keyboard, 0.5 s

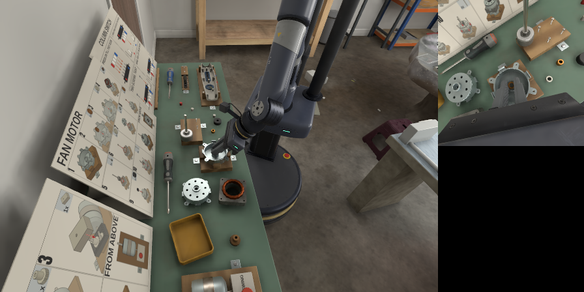R 20 596 518, -57 81 9, 15 0 99, 15. Base. Camera 652, 4 75 67, 100 -5 0

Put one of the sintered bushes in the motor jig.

> a1 f2 s1 x3
